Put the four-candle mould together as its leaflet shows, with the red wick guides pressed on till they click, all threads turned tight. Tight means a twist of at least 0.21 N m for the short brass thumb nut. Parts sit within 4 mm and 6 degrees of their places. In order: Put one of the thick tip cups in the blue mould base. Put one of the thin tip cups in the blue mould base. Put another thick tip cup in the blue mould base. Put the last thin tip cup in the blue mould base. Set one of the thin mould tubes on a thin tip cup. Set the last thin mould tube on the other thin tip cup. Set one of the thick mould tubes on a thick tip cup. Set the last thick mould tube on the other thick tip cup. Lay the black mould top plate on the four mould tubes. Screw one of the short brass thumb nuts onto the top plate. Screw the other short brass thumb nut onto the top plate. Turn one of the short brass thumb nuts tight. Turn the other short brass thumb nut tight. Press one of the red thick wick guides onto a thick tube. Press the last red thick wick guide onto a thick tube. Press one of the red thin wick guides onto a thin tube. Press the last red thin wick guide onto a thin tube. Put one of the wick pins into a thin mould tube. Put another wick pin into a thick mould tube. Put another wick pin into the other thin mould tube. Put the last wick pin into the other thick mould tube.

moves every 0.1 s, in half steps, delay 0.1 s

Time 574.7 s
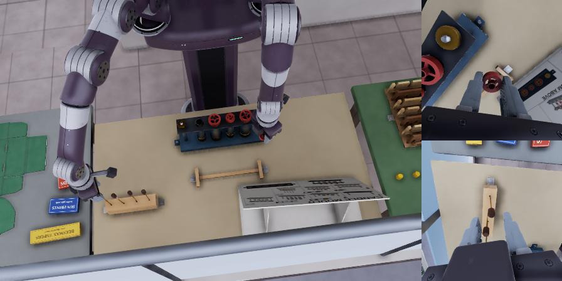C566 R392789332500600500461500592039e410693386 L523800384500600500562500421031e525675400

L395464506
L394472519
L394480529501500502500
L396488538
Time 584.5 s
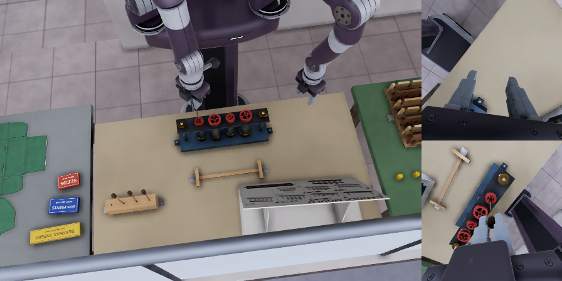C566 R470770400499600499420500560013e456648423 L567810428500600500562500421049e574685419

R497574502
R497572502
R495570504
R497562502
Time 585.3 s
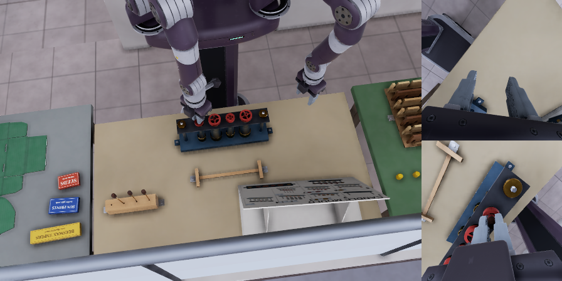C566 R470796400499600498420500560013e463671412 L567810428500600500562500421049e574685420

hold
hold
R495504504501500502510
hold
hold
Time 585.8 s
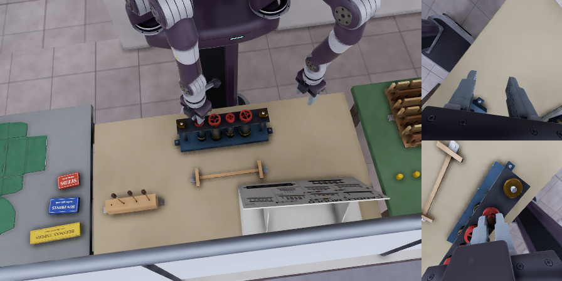C566 R470796400499600499420500560023e463671412 L567811428500600500562500421049e574685419

hold
R499484498
R499460498
R489448488500502500500
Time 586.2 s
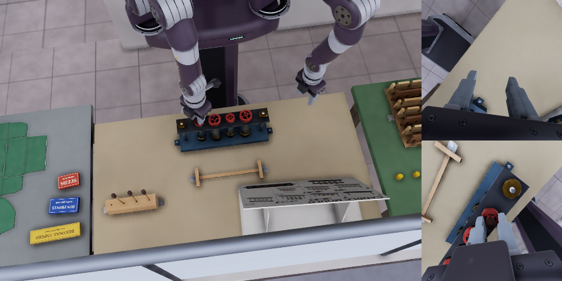C566 R470795400498600499420499560023e463671412 L567810428500600500562500421049e574685420

R476452468500506500500
R459464446500508500516
R446478425502508499500
R439490416502510499500
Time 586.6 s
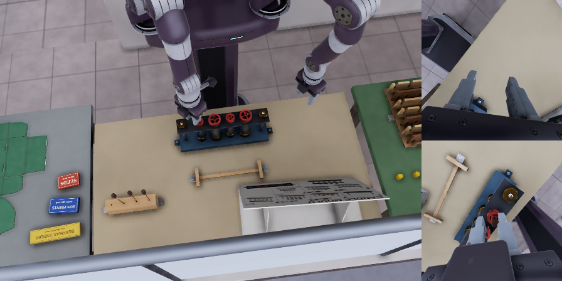C566 R465785393499600498422500563031e458662410 L567810428500600500562500421049e574685419

R438498411500510500500
R438500414500510500500
R438500414500510500500
R438500414498510501500
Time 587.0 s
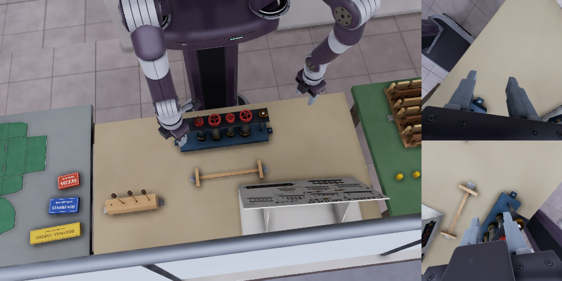C566 R453784374500600500427500568039e447664401 L567810427500600500562500421049e574685420

R437502412498510501500
R437502412498510501500
R438502414500508500500
R439506416500508500500
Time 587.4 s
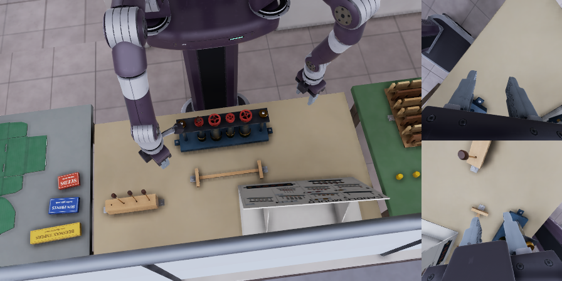C566 R440785355500600500432500574039e438670393 L567810428500600500562500421049e574685420

R442512419498510501500
R452518433497508502500
R466526455498506501500
R483522478498504501500
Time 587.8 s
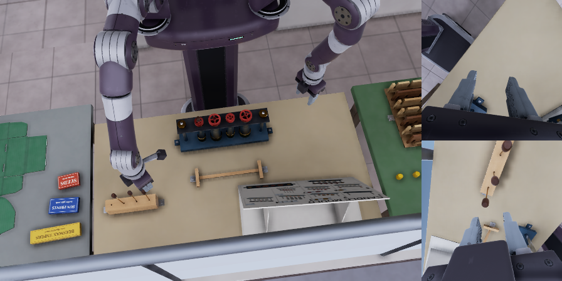C566 R429787338500600501437499578039e431681386 L567810427500600500562500421049e574685420

R492510493
hold
hold
hold
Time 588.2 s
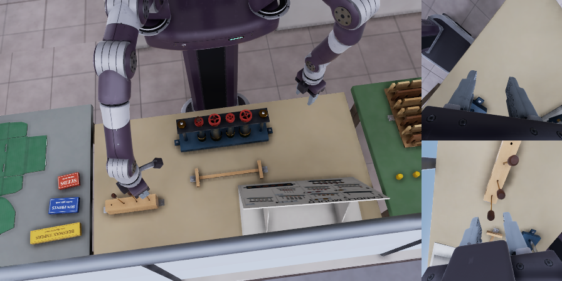C566 R427790335500600501438499579039e430686384 L567810428500600500562500421049e574685420

R501516502
R504532502
R502534503
R501528504
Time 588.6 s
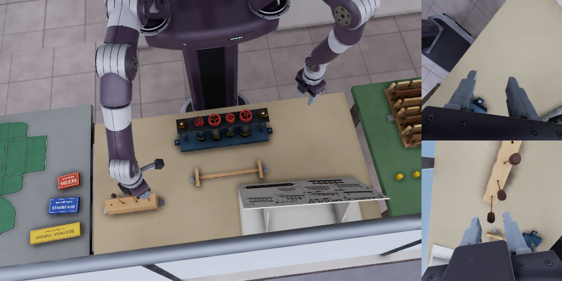C566 R427793335500600501439499579039e430688384 L567810428500600500562500421049e574685420

R500514503
hold
hold
R500498503500500500461
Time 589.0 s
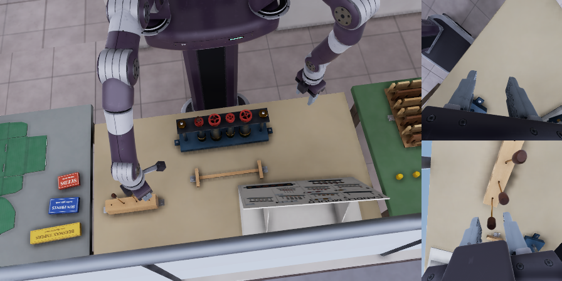C566 R427797335500600501439499579039e430691383 L567810428500600500562500421049e574685420

hold
hold
hold
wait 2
R500470500
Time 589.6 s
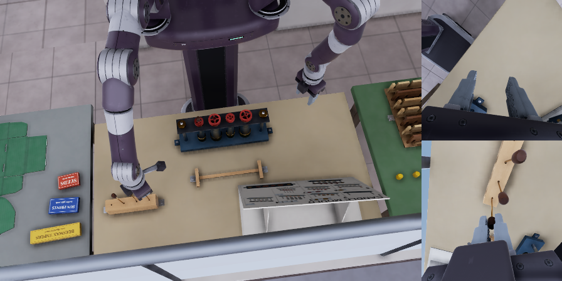C566 R427797335500600501439499579013e430691383 L567810428500600500562500421049e574685420

R500440500
R501420502
R505414506499498498500
R523420518
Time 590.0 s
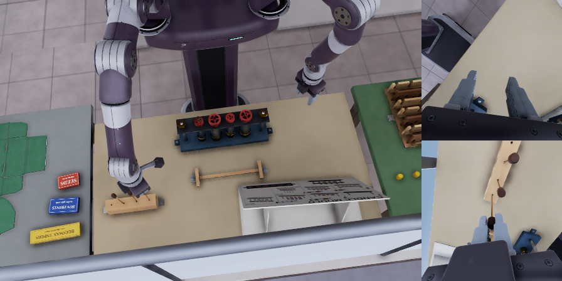C566 R427787335500600500439499579013e430683385 L566810427500600500562500421049e574685420

R545434534502496499500
R566454548503492500500
R580466557500492500500
R587474562500492500500
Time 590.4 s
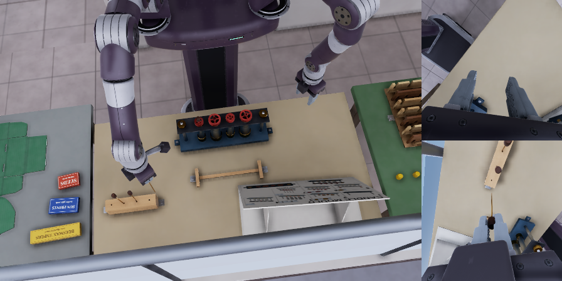C566 R436773341500600500436500577013e435669392 L566810428500600500562500421049e574685420

R588478564502492499500
R588480564502492499500
R586482565502492499500
R586482565502492499500
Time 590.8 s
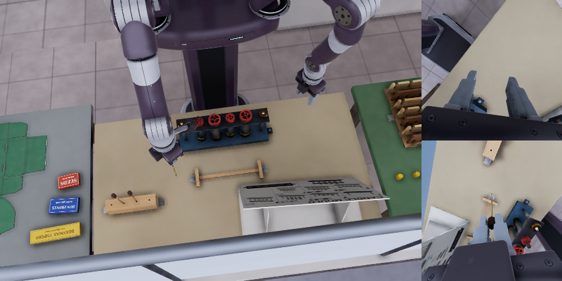C566 R455769354499600499432500573013e446660400 L567810428500600500562500421049e574685420

R586482565502492499500
R588480564502492499500
R588480564500492497500
R587480562500494497500
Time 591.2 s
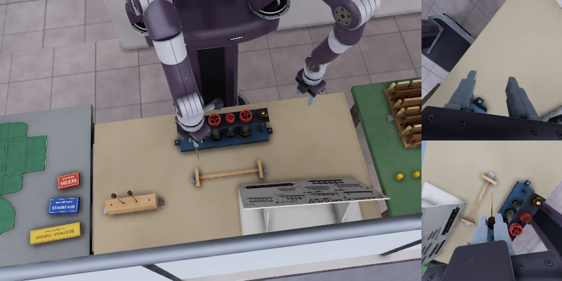C566 R474765368499600499427500569013e456655409 L567810428500600500562500421049e574685419

R585478564502494499500
R585478564502492499500
R587476562502492499500
R581476562502492499500
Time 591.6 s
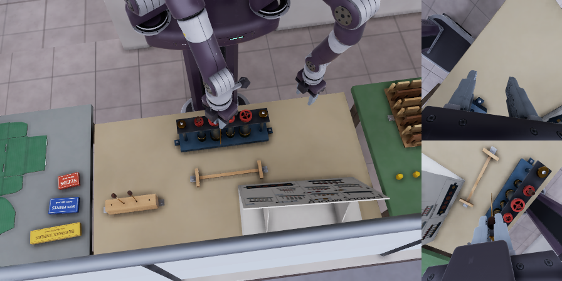C566 R493761381499600499424500565013e466652418 L567810428500600500562500421049e574685419

R576476558502492499500
R560482547502494499500
R542486533
R522492519500498497500
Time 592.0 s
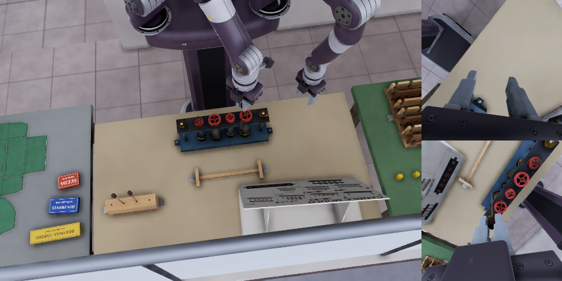C566 R509756393499600499421500561013e473650425 L567810428500600500562500421049e574685419

hold
hold
hold
R497498520502500499500
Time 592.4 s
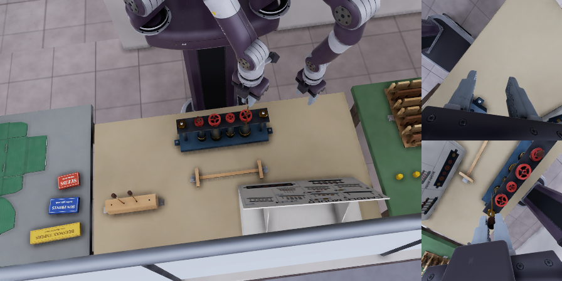C566 R512755395500600499420501560013e474650426 L567810428500600500562500421049e574685419

R496498541
R494498552502500499500
R494500549
R495502534502500499500
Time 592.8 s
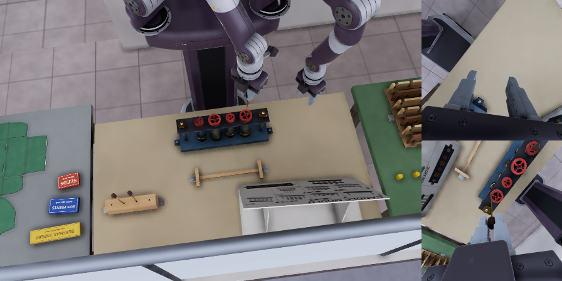C566 R512755402501600500420501560013e473648430 L567810428500600500562500421049e574685419

R495504516
R498504504
R498506501
R497508500
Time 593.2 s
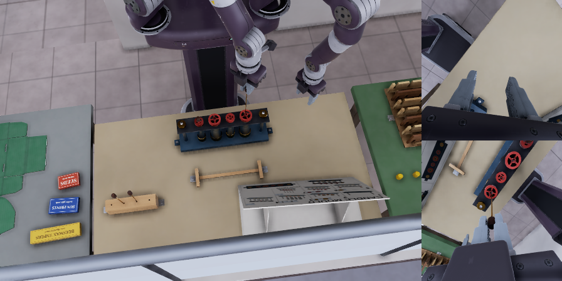C566 R511756406501600501420501560013e473648431 L567810428500600500562500421049e574685419

R497512502
R497522502
R497532502
R496548501
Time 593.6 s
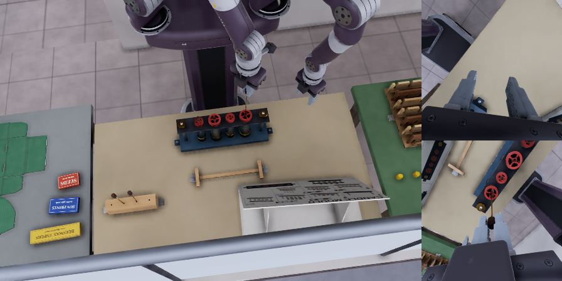C566 R511760406501600501420501560013e474650430 L567810428500600500562500421049e574685419

R496562501
R496570501
R496574501
R494574502
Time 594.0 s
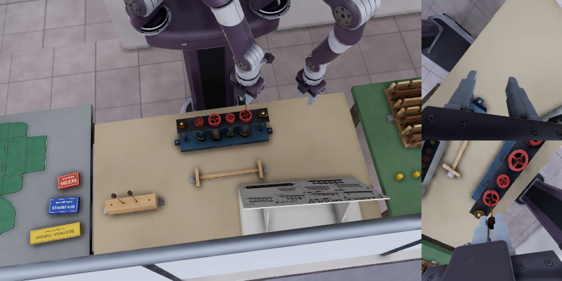C566 R511773406501600501420500560013e480658426 L567810428500600500562500421049e574685419

R494572502
R494570502
R494564502
R495548504
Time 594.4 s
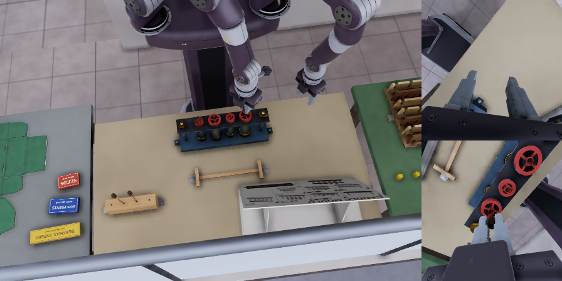C566 R511789405502600501420501560013e486670421 L567810428500600500562500421049e574685419

R495532504
R492518503 L497498502
hold
hold
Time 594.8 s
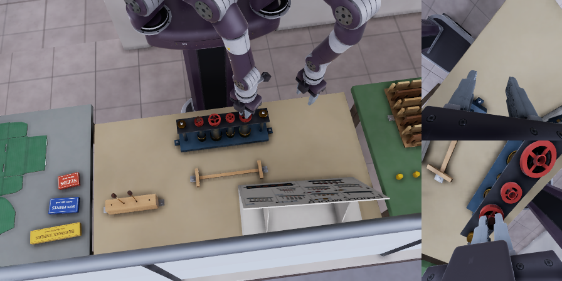C566 R511796405502600500420501560013e488675420 L567810428500600500562500421049e574685419

hold
R491504502501500502510
hold
hold
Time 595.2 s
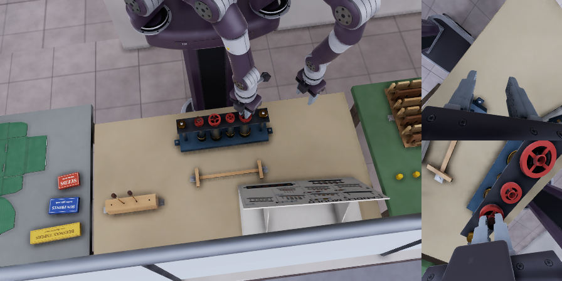C566 R511796406502600501420501560018e488675420 L567811428500600500562500421049e574685419

R498498501
R500494503
R498472501
R493452498
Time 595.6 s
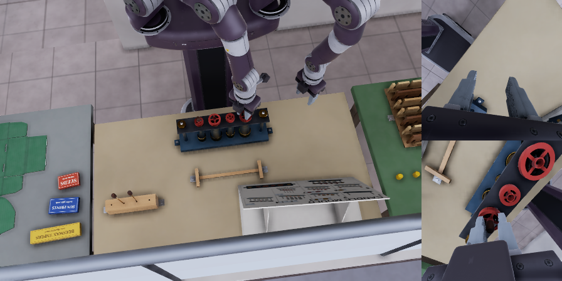C566 R511797405502600501420501560023e488676420 L567810428500600500561500421049e574685419

R473448480
R448456464
R427472450
R414482439498500501516
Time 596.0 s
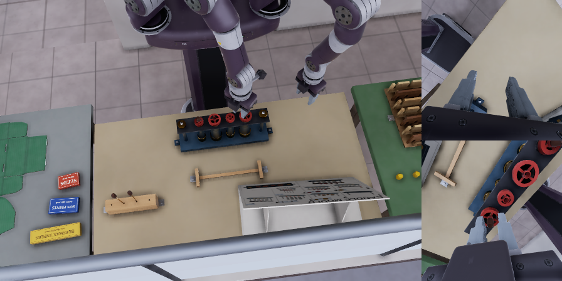C566 R505787401502600501420501560023e481667419 L567810428500600500562500421049e574685419

R409490436
R409494436500500503500
R409498438
R409500436
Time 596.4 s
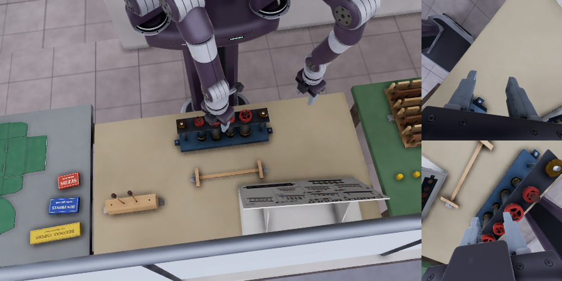C566 R487784387502600501420501560039e469665410 L567810428500600500562500421049e574685420

R409502436
R406500435
R408500437
R408500434
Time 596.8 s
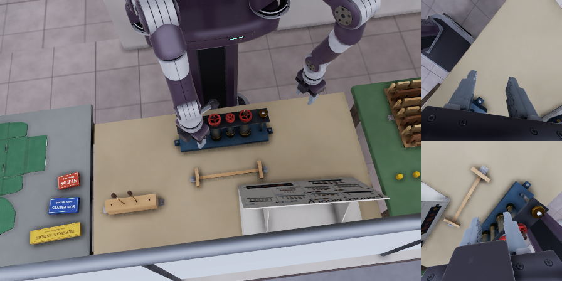C566 R468784373501600501420500560039e456666401 L567810428500600500562500421049e574685420

R407500432
R406502435
R408502434
R408500434
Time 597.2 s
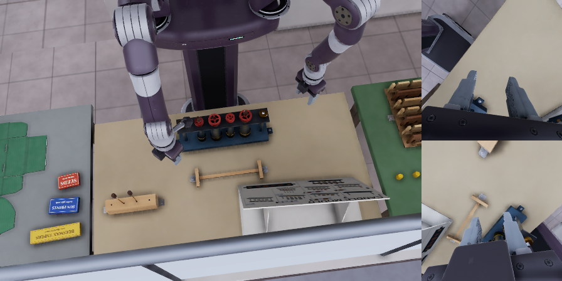C566 R448785358501600501420500560039e443670395 L567810428500600500562500421049e574685420

R408502434
R409504436
R412508439
R417514442
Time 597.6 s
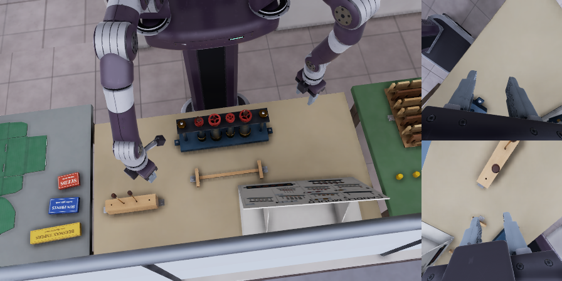C566 R429785344501600501420500560039e431677389 L567810428500600500562500421049e574685420

R438522457
R460524473
R480516487
R493504498
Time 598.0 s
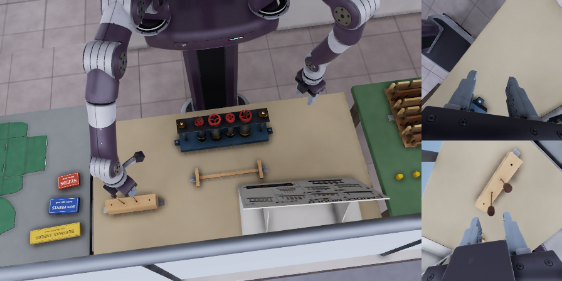C566 R416789334501600501420500560039e423687385 L566810428500600500562500421049e574685420

hold
R500498503498500501500
hold
R501502502
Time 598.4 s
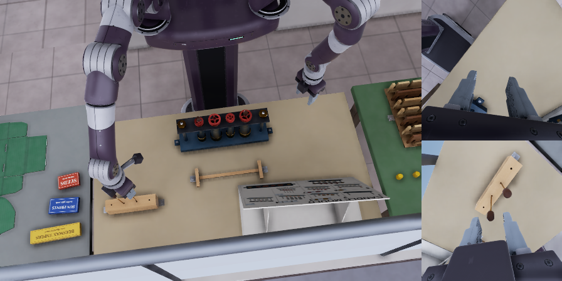C566 R415790334500600501420500560039e423688385 L567810428500600500562500421049e574685420

R504516502
R505530504
R504534505
R501528504
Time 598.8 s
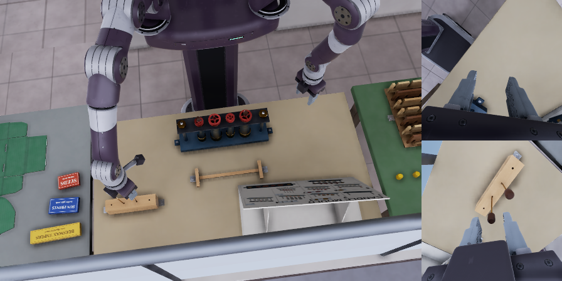C566 R416794333500600500420500560039e423691384 L567810428500600500562500421049e574685420

R500514503
R500504503
hold
R500498503500500500461
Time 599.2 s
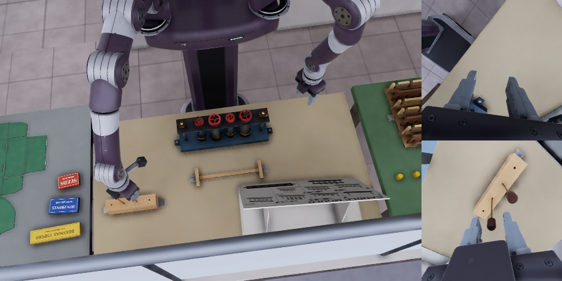C566 R416798334500600500420500560039e423694383 L566810428500600500562500421049e574685420

hold
hold
hold
hold
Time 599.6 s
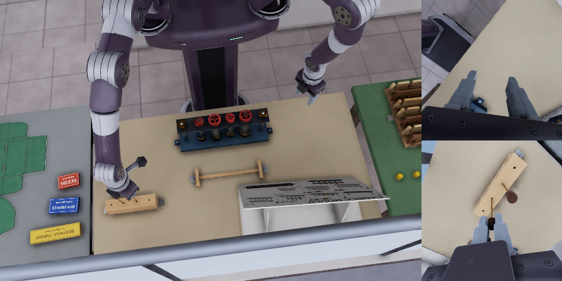C566 R416798334500600501420500560013e423694383 L567810428500600500562500421049e574685420

hold
R501470502
R500442500
R501420502
R504412505
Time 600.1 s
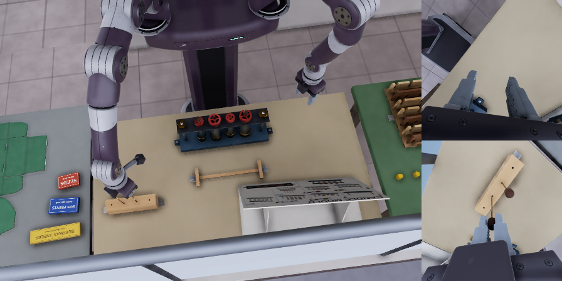C566 R416790334500600500420500560013e423689384 L566810428500600500562500421049e574685420

R522422516
R544436532
R565452546
R578462557
